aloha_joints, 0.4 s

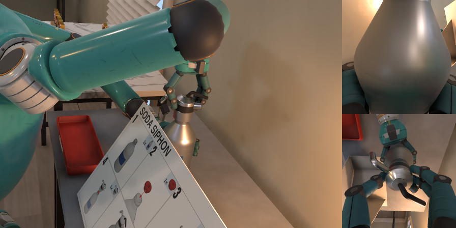R joints -29 128 59 110 -63 82 -119, 418 -306 244, 0 0 -100, 95 -31 0, 43, tips 0 -30 145, 12 28 147, -12 30 147. L joints 95 8 -95 64 -138 -26 -56, 417 -339 110, -10 -99 -6, -100 10 1, 66, tips 0 48 145, 12 -34 145, -12 -35 145. Torso joints 421. Base. Camera -243 -840 646, 67 58 -46, 70 -70 15
[1.666, 0.147, -1.657, 1.122, -2.402, -0.453, -0.972, 0.52, 0.000, 0.048, 0.145, 0.012, -0.034, 0.145, -0.012, -0.035, 0.145, -0.499, 2.237, 1.025, 1.915, -1.097, 1.425, -2.084, 0.34, 0.000, -0.030, 0.145, 0.012, 0.028, 0.147, -0.012, 0.030, 0.147, 0.421, 0.000, 0.000, 0.000]

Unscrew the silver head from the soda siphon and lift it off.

[1.673, 0.147, -1.665, 1.118, -2.402, -0.457, -0.959, 0.40, 0.000, 0.024, 0.142, 0.012, -0.017, 0.143, -0.012, -0.016, 0.142, -0.510, 2.233, 1.041, 1.918, -1.107, 1.428, -2.661, 0.38, 0.000, -0.033, 0.145, 0.012, 0.032, 0.147, -0.012, 0.034, 0.147, 0.421, 0.000, 0.000, 0.000]
